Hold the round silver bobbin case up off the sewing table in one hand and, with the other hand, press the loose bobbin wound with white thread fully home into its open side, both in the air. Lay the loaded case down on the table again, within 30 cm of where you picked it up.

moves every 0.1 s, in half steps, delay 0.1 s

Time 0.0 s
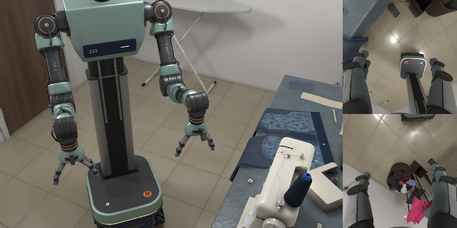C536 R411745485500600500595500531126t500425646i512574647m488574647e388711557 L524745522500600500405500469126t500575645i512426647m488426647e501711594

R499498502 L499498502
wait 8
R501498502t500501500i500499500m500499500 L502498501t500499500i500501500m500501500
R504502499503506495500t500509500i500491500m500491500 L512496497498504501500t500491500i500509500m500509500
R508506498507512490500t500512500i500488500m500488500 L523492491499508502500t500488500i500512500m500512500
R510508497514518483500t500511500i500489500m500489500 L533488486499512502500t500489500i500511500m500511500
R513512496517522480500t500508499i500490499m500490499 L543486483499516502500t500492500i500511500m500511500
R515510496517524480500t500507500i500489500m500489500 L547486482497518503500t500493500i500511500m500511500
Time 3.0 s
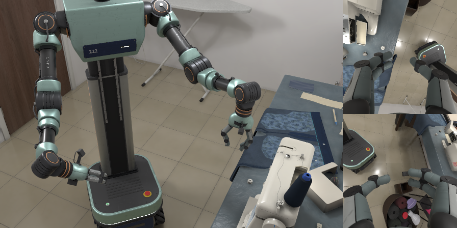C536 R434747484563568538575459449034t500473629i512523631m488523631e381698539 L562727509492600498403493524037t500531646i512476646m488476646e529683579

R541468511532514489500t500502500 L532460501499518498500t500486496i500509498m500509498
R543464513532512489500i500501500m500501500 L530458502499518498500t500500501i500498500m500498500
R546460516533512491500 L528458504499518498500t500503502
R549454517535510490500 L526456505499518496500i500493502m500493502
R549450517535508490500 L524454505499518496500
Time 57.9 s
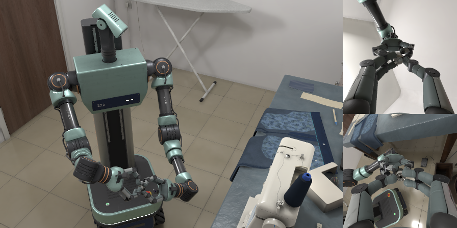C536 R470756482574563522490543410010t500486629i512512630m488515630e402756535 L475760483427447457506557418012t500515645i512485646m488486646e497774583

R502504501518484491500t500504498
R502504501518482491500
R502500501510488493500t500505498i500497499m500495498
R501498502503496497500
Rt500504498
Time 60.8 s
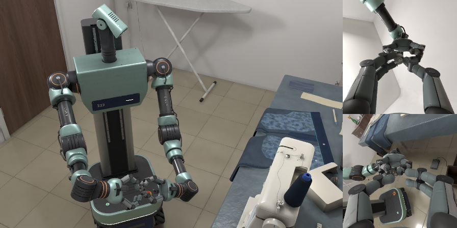C536 R470759477575554539505554416019t500481629i512517631m488517631e400745528 L475760483427447457506557418012t500515645i512485646m488486646e497774583

hold
hold
R504502505
R509504508
R511506509
R509504508
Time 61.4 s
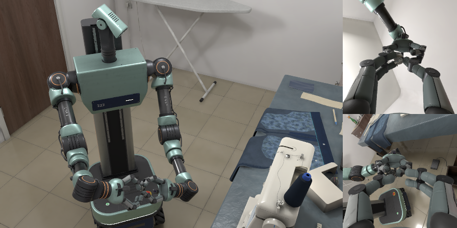C536 R472760478575554539505554416019t500482629i512517631m488517631e401745528 L475760483427447457506557418012t500515645i512485646m488486646e497774583

R507504509
R507504509
R509506508
R510506507t500498502
R509504508
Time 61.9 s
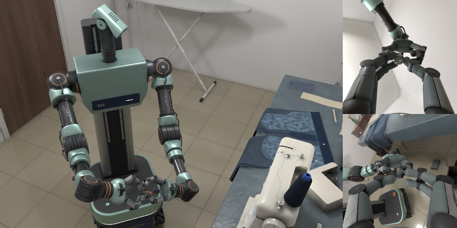C536 R473761479575554539505554416017t500483627i512517631m488517631e402746529 L475761483427447457507557418012t500515645i512485646m488486646e498775584

Rt500497504
hold
Rt500496505
Rt500495505
R501498504
R496494501t500494505
R491490498
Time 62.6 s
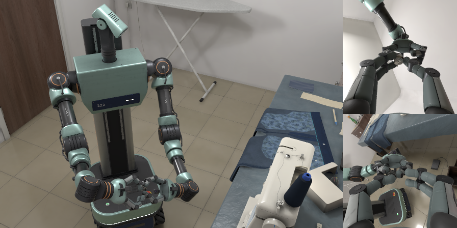C536 R473761479575554539505554416018t500483629i512517631m488517631e402746529 L475761483427447457506557418012t500515645i512485646m488486646e498775584

R488490495
R489490497
R489492499t500498501
R494494500t500502498
Rt500503497 Lt500483493i500516493m500515494
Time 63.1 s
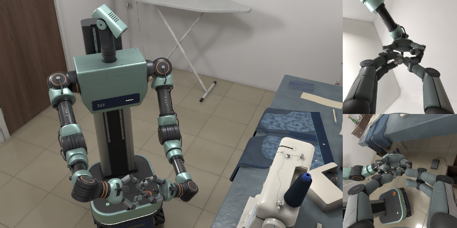C536 R470759477575554539505554416023t500478633i512517631m488517631e400745528 L475760483427447457506557418012t500515645i512485646m488486646e497774583

Rt500503497
hold
hold
hold
R495492504497504503500t500494500i500506500m500506500 L520506513502498499500
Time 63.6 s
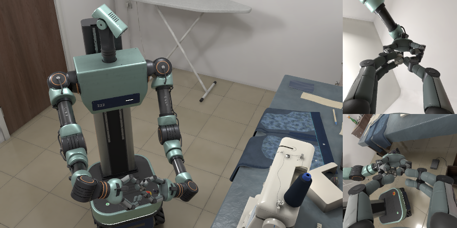C536 R470759477575554539505554416020t500481630i512517631m488517631e400744528 L475760483427447457506557418012t500515646i512486646m488486646e497774583

R489484505493508506500t500490501i500510500m500511500 L544514523503494497500
R484476509490510509500 L572516531509486493500
R481472507488512510500t500495500i500506500m500506500 L587512533511480488500
R481474507488512510500 L597510534516474485500
R485478506490510507500 L596506531516472485500
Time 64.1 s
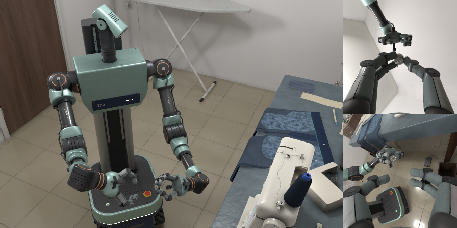C536 R467755478574561528494547412039t500471630i512527631m488528631e399750530 L491764489429455445520562424012t500515646i512486646m488487646e504780593

R488484503491506507500 L594504529519470486500
R492488502493504506500 L591500528519470486500
L588498525518470484500
L583496522516472485500
L583498522518470484500
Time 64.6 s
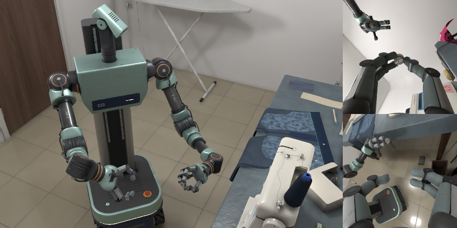C536 R465752478572566521488542410040t500471630i512528631m488528631e399752532 L516766495442476422547569444012t500515646i512486646m488487646e518784612

L581496522518470484500
L579494523518472484500t500481491i500515494m500513494
L581494520518472484500
L578494519518472484500
L581494520520474482500
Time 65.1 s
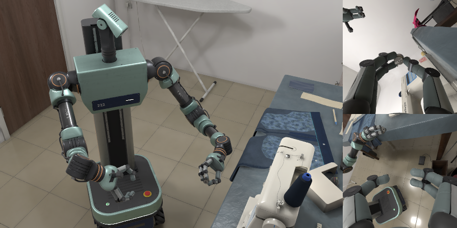C536 R465752478572566521488542410040t500471630i512528631m488528631e399752532 L538766500463498407568567471012t500515645i512485646m488486645e533779627

L583492522521476479500
R497498503 L581492520523478479500
L579492521526482480500
L577492522527486480500
L573492521529492477500
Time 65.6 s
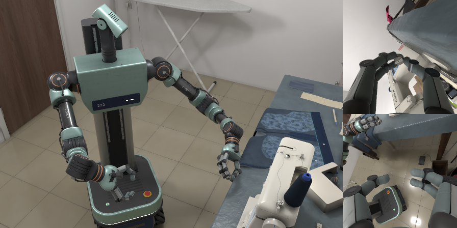C536 R465752478572566521488542410040t500471630i512528631m488528631e399752532 L559765504482521404582558497012t500515645i512485646m488486645e546768635

R498498501 L568490520531496477500
L559490518531500478500
L553490518532504480500
L542490515530508483500
L535490515530512483500
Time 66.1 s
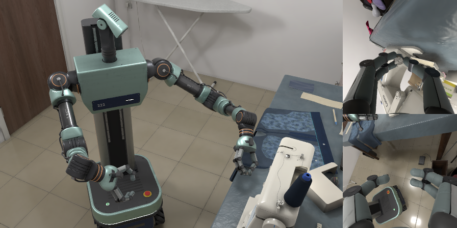C536 R465752478572566521488542410040t500471630i512528631m488528631e399752532 L578764510491552415592537513012t500515645i512485646m488486645e554758631

L529490513530516483500
L522490512531518485500
L515490510532518487500
L511490509532520487500
L507490509530522487500
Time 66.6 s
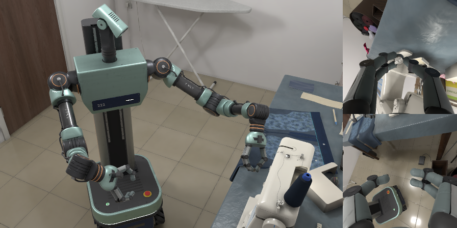C536 R465752478572566521488542410040t500471630i512528631m488528631e399752532 L585763513488574434597522506012t500515645i512485646m488486645e554753615

L505492509530522489500
L505494509530520489500
L504496507530520487500
L502498508531520485500
L502500508529518485500
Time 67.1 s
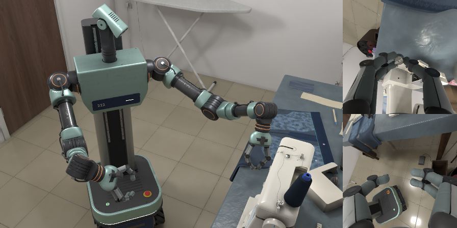C536 R465752478572566521488542410040t500471630i512528631m488528631e399752532 L587762516486590459599512491012t500515645i512485646m488486645e551745597

L504504507531518485500
L504510507531518485500
L502520506529518485500
L502528508529516485500
L502542508525514486500
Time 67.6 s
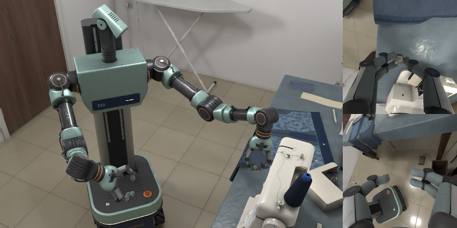C536 R465752478572566521488542410040t500471630i512528631m488528631e399752532 L589767518493599487597503476012t500515645i512485646m488486645e545737584

L502550506519512488500
L499548504512508492500
L499534504
L499522502
L499512502
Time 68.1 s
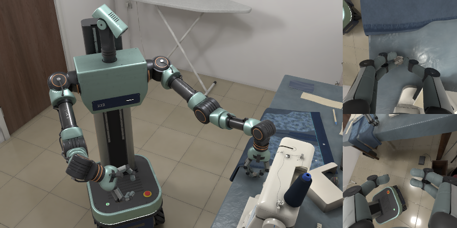C536 R465752478572566521488542410040t500471630i512528631m488528631e399752532 L590778519500600500595501469012t500515645i512485646m488486645e541737580

L496506501
L496504501499500498500
hold
hold
hold
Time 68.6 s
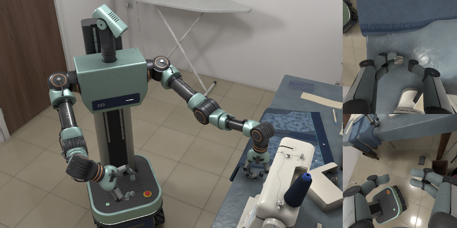C536 R465752478572566521488542410040t500471630i512528631m488528631e399752532 L590780519501600500595500469012t500515645i512485646m488486645e541738580

Lt500490497i500508498m500507498
Lt500501500i500501500m500501500
Lt500502500i500499500m500499500
Lt500503500i500497500m500497500
L499500502t500503500i500496500m500496500
Lt500509500i500491500m500491500
Lt500511500i500490500m500491500
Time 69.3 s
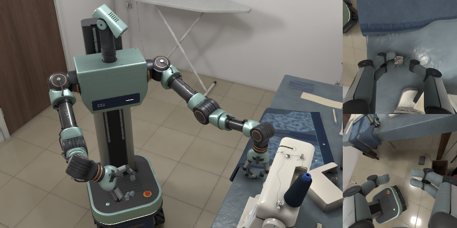C536 R465752478572566521488542410040t500471630i512528631m488528631e399752532 L589780519500600500595500469019t500518645i512482646m488482646e541738580

Lt500511500i500490500m500494500
Lt500508500i500492500
Li500494500
Lt500499500i500500501
Lt500490498i500507499m500505499
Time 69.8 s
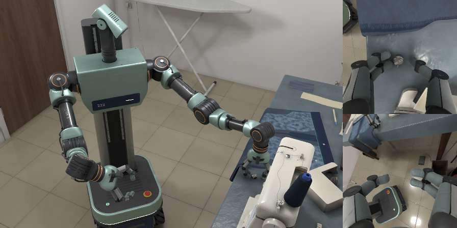C536 R465752478572566521488542410040t500471630i512528631m488528631e399752532 L590780519500600500595500469039t500530645i512472646m488476646e541738580

L497496503t500483496i500513498m500510498
L499490502t500481494i500516496m500513496
L499480502494500495500t500505502i500497501m500495501
L497466505486500487500t500511504m500491503
L495460512480500481500t500513504i500491503m500489503
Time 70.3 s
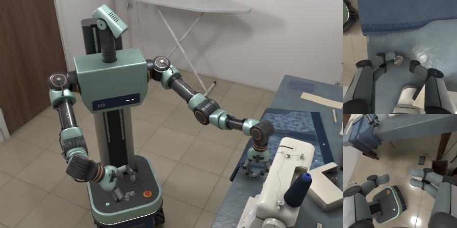C536 R465752478572566521488542410040t500471630i512528631m488528631e399752532 L590777519502600498595497469021t500519643i512480645m488481645e541739581

L494456516475500478500t500505501i500496501m500496501
L492460521473500479500t500501500i500499500
L491464526473500479500
L490466532477500479500t500499500
L490468538483500486500
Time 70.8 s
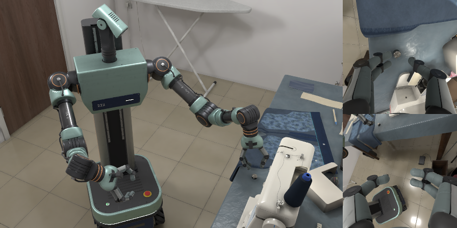C536 R465752478572566521488542410040t500471630i512528631m488528631e399752532 L589767523522594475592471473035t500527646i512475646m488474647e545754595

L490474538490500493500
L493480533
L495488524
L496492514
hold
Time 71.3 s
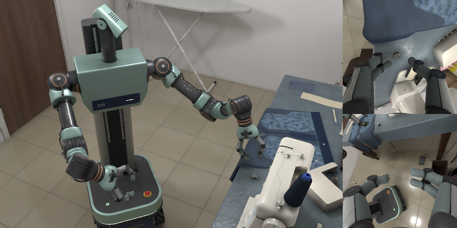C536 R465752478572566521488542410040t500471630i512528631m488528631e399752532 L587763531527591469590465475035t500526646i512475646m488474647e550757609

hold
L499498502
hold
hold
hold
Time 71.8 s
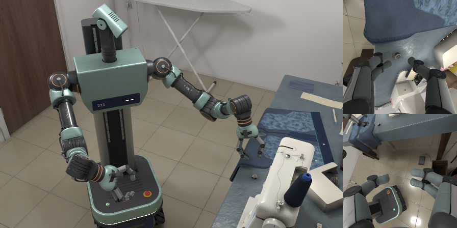C536 R465752478572566521488542410040t500471630i512528631m488528631e399752532 L587762531527591469590465475035t500526646i512475646m488474647e551756610

hold
hold
hold
hold
hold
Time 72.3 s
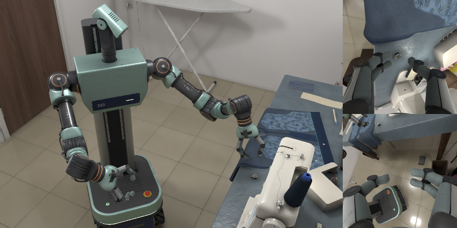C536 R465752478572566521488542410040t500471630i512528631m488528631e399752532 L587762531527591469590465475035t500526646i512475646m488474647e551756610

done
